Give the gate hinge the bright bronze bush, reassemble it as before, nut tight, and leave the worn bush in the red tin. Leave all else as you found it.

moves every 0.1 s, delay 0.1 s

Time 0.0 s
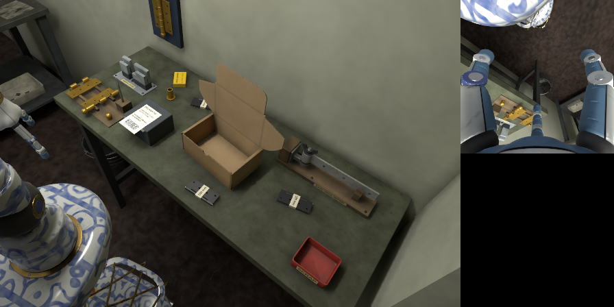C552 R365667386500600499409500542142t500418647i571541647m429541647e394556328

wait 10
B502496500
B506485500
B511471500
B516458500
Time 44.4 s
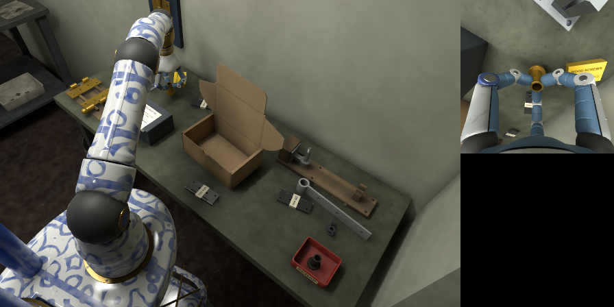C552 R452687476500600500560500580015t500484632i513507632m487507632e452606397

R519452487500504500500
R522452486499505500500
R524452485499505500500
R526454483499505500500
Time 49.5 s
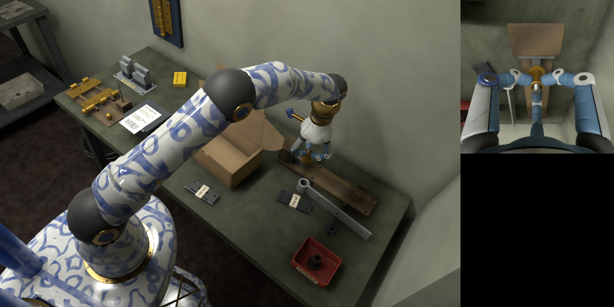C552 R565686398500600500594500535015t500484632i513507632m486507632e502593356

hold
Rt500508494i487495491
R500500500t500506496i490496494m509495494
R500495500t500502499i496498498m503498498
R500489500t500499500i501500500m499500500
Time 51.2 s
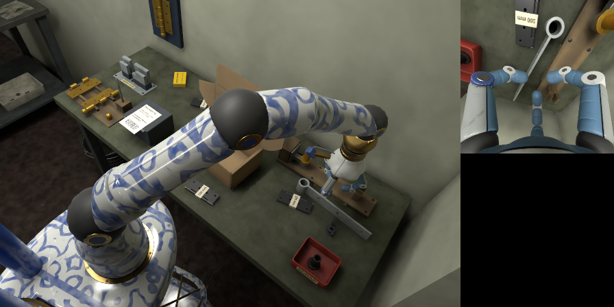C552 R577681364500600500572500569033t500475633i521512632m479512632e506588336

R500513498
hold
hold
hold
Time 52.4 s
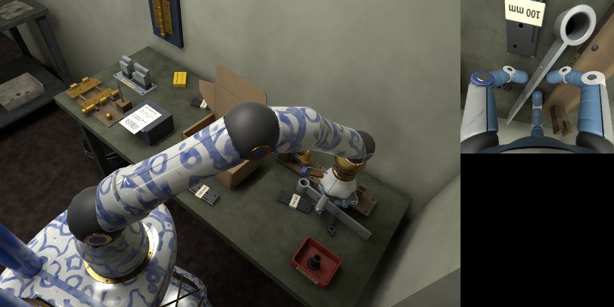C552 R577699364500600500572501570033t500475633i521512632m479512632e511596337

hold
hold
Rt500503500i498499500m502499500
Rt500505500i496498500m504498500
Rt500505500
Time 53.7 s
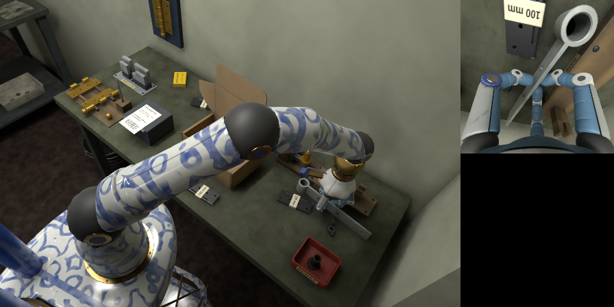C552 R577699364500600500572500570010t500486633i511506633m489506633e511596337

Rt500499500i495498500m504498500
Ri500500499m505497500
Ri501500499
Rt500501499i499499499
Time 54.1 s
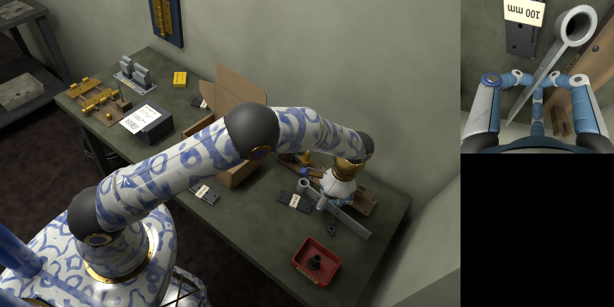C552 R577699364500600500572500570006t500486633i508506633m493505633e511596337

Rt500508495i491494494m508495493
Rt500514491i483490487m515491485
Rt500518487i479488480m519488478
R500498500
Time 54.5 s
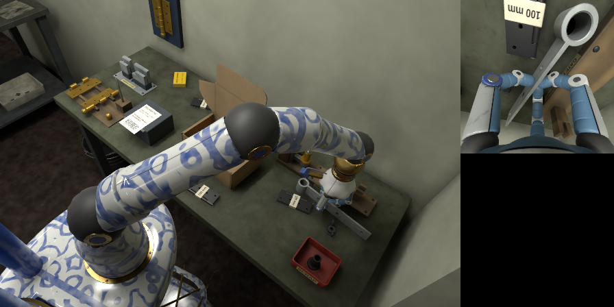C552 R577699364500600500572500570002t500488632i506504631m495504632e511596337

R501491500
R501481500
R500468500m519487480
R499458500
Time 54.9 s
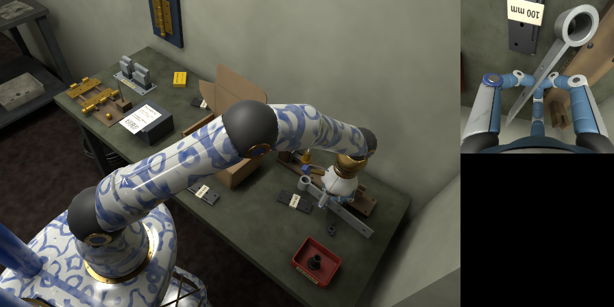C552 R577694364500600500572500570001t500488632i506505632m495505632e510595337

R501451504500499500500
R503451510
R506462523500497500500i481487480
R508477534500495500500
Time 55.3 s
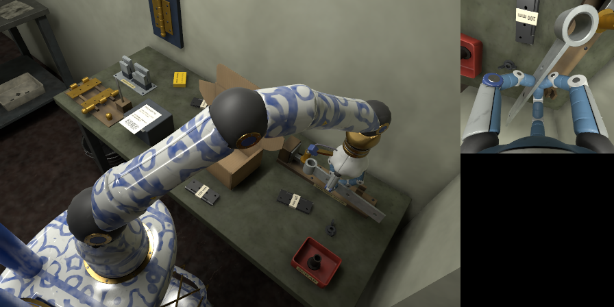C552 R578675367500600500571500571001t500488633i506505632m495505632e506588337

R509490537500495500500
R508496534500495500500
R506499527500496500500
R505500520500497500500
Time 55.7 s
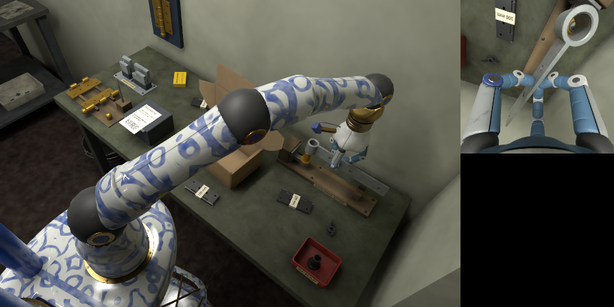C552 R581671381500600500565500576001t500488633i506505632m495505632e509595344

R503499510
hold
hold
hold
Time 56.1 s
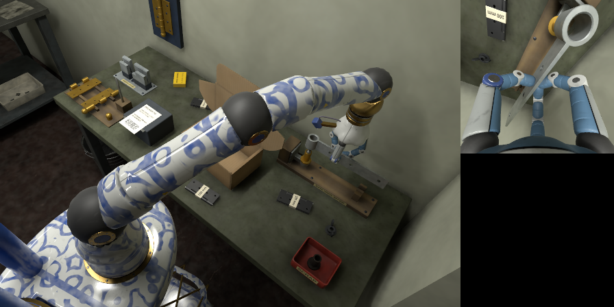C552 R582671385500600500564500577001t500488633i506505632m495505632e510600348

R500505499503500499500
R501512499505499498500
R501513499504499498500
R500512500
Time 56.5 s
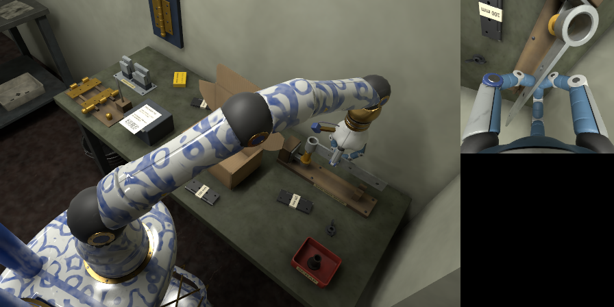C552 R582675385501600504563496577001t500488633i506505632m495505632e510599346

R499511500
R500510499
R500505499
hold
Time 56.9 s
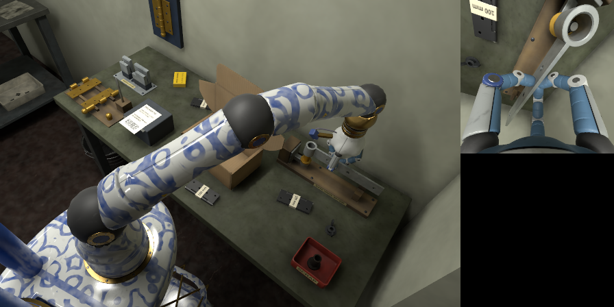C552 R583680385502600505563495577001t500488633i506505632m495505632e511599346

hold
hold
hold
R500506500
R500514500
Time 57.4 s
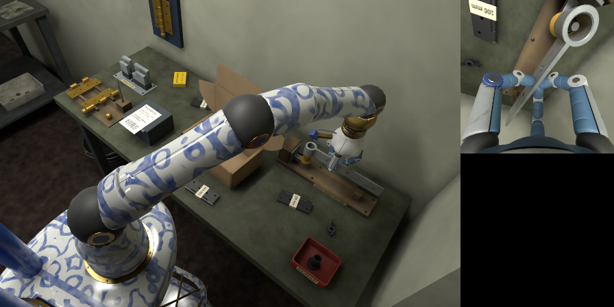C552 R583680385502600505563495577001t500488633i506505632m495505632e511599346

R500518500
R500514500
R500508500
hold
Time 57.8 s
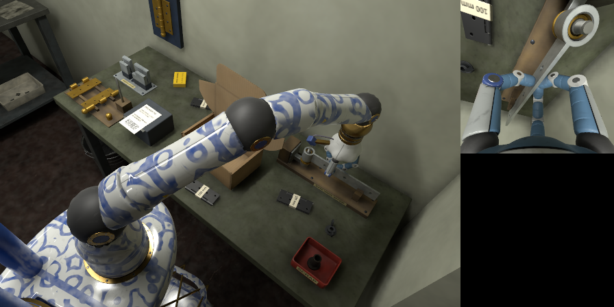C552 R582687385502600505563495577001t500488633i506505632m495505632e512602346

hold
Rt500509494i489493491m511493491
R500499500t500500501i499500500m501500500
R500495500t500499500i501500500m499500500
R500490500t500498500i501501500m499501500
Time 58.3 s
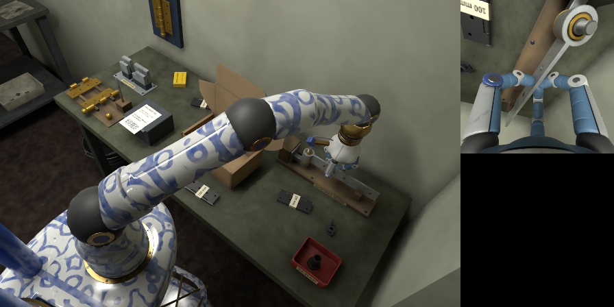C552 R582687385502600505563495577003t500487633i506505632m494505633e512602346

R500483500500502500500t500498499i501501499m499501499
R499478498499506501500t500497499i502501499m498501499
R498480490497514502500t500492499i509504500m491505499
R497485480496523502500t500487501i513507501m486507500
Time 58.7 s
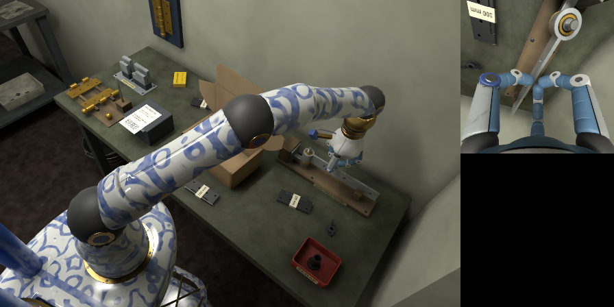C552 R582680385502600504568496573008t500484633i508506632m492506632e511600346

R495493467498530502500t500485501i516508501m483508501e494484487
R494498456500534501500t500490501i512506500m488506500e492479479
R493501450500536501500t500496500e491479479
R492502450500536500500e490480482
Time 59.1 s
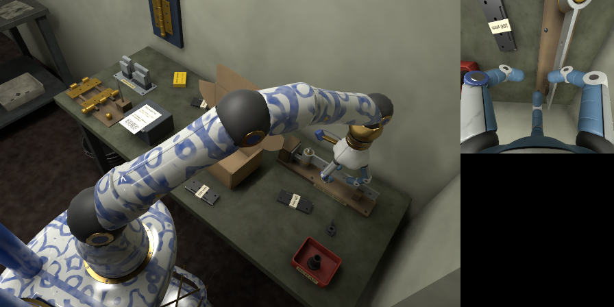C552 R581677369500600501593499536042t500469634i524514632m476514633e508593341

R492504452500535500500t500501499e491483484
R493508454500533500500e494489486
R495518464500526501500e500497490
R496527476499518501500e505504495
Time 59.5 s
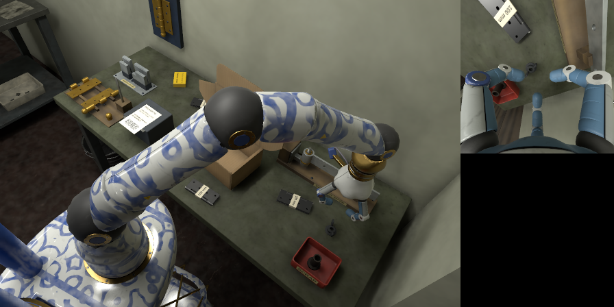C552 R578680349500600501599500487044t500469633i526515632m474515632e504586334

R498528488499509500500
R499523495500503500500
R500513499
R500505500500500500500
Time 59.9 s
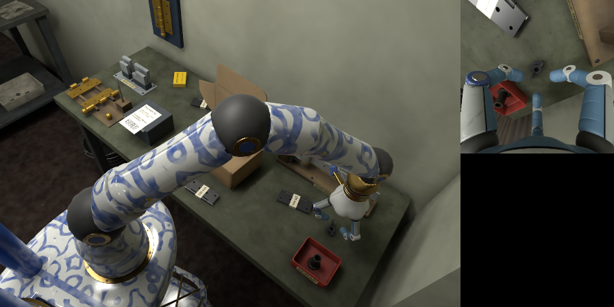C552 R577691345500600500597501475044t500470633i526515632m474515632e507588333

hold
hold
hold
R500509500
R499519499
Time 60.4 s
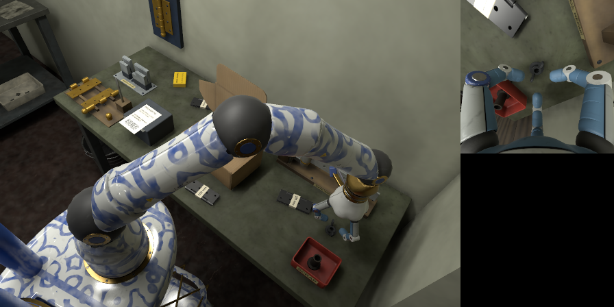C552 R577691345500600500597500475044t500470633i526515632m474515632e507589333

R499522499
R499520500
R499516500
R500513500
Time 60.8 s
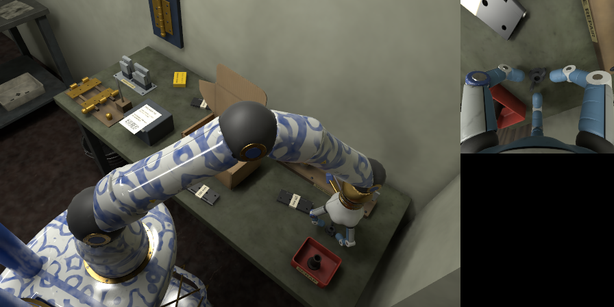C552 R577700344500600500597500475044t500470633i526515632m474515632e510592333

R500507500
hold
hold
hold
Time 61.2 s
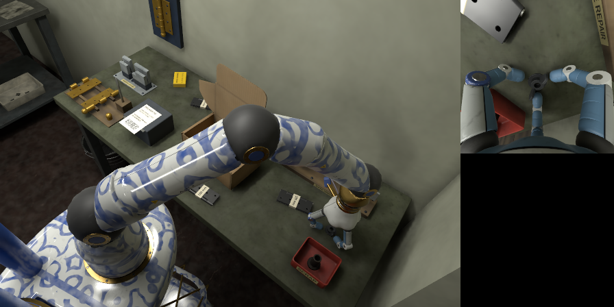C552 R577703344500600500597500475044t500470633i526515632m474515632e511594333

Rt500503500i496498500m504497500
hold
R500500500500501500500t500505500i496498500
Rt500505500i496498500m504498500
Ri496498500m504498500
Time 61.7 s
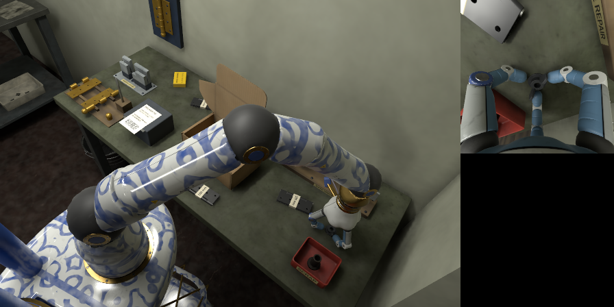C552 R577703344500600500597500474036t500474633i522513632m478513632e511594334

Rt500503500i496498500m504498500
Rt500503500i496497500m504498500
Rt500503500i496497500m504498500
Rt500504500i496497500m504498500
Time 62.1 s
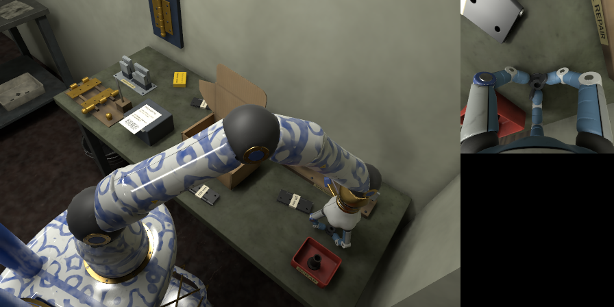C552 R577703344500600500597500474026t500478633i518510632m482510632e511594334

Rt500500499i499500499m501500499
Rt500502498i495498497m504498497
Rt500505496i492496494m508495494
Rt500506496i490495494m509495494
hold
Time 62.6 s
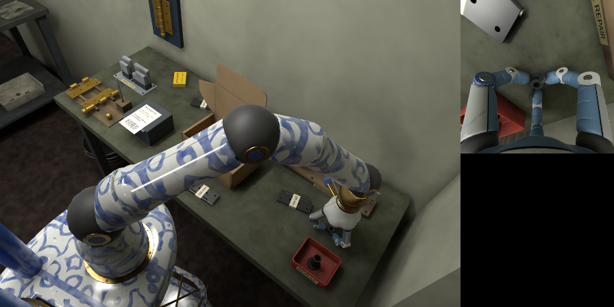C552 R577703344500600500597500474026t500478633i518510633m482510632e511594334

R500497500
R500494500
R500490500
R500486500500502500500
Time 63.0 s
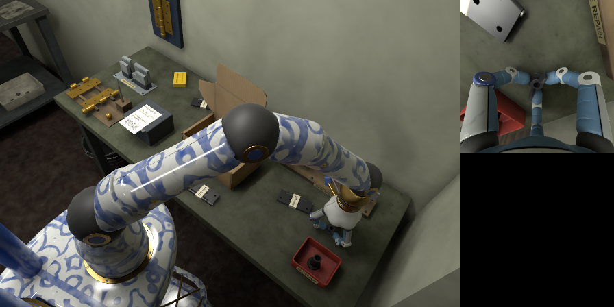C552 R577702344500600500597500474026t500478632i518510633m482510632e510594333

R500480500500507500500
R500472500500513500500
R500463501500519500500
R499455504500524500500
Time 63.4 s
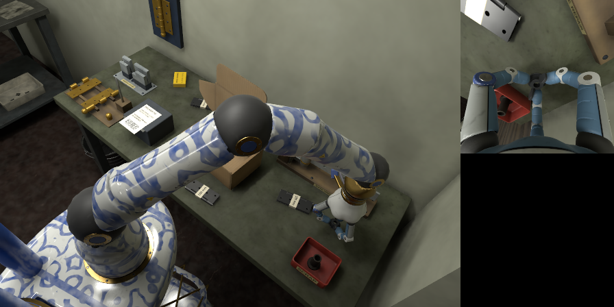C552 R577692345500600500592500462026t500478632i518510633m482510632e507590334

R497457514500529500500
R494467529500532500500
R491480543500532500500
R490492551500530501500
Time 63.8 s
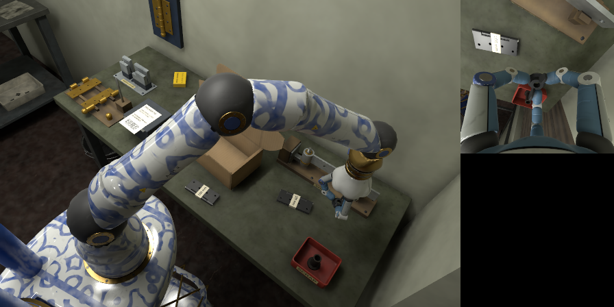C552 R575676353501600500568500427026t500478632i518510633m482510632e501583339

R490498553500528500500
R490501553500527500500
R489501552501526500500
R490501549501525500500
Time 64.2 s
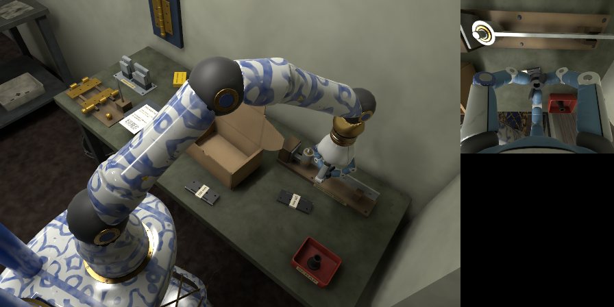C552 R570675375500600500533500406026t500478632i518510633m482510632e497585351

R491500544500523500500
R492500538500519500500
R494500530501515500500
R496500523501512500500
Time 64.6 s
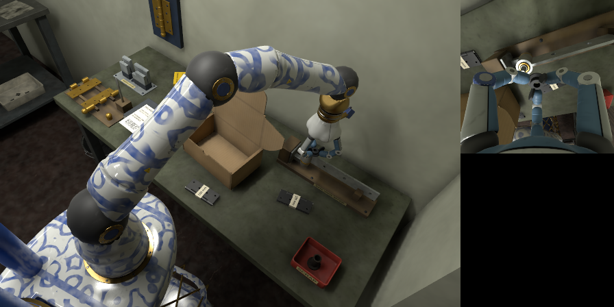C552 R566675393500600500503500400026t500478632i518510633m482510632e495589361

R498500515500508500500
hold
hold
R500499499
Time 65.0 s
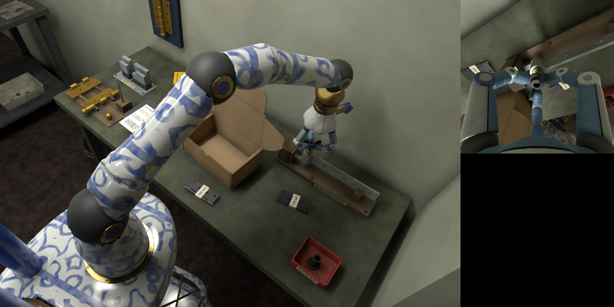C552 R565676398500600500493500400026t500478632i518510633m482510632e494591365

hold
R499502500
R499507499499500501500
R500510498498500502500
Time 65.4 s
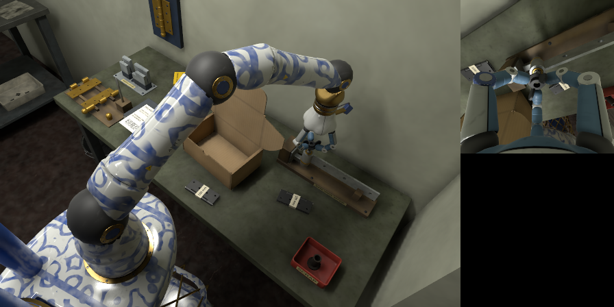C552 R565676398500600500493500400026t500478632i518510633m482510632e494591365

R500509499
R500506500
hold
hold
